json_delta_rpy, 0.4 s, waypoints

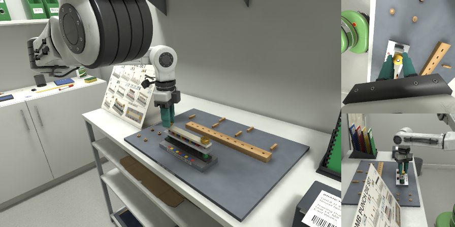R 598 204 113, 0 0 -100, 90 43 0, 25. Base. Camera 169 -333 443, 58 71 -40, 75 -66 -7

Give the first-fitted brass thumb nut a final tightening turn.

{"arm": {"position": {"x": -0.3, "y": -0.1, "z": 0.5}, "rotation": {"roll": 0.0, "pitch": 0.0, "yaw": -8.3}, "grip": 0.00}, "base": {"forward": 0.3, "left": -0.1, "turn_left": 0.0}}
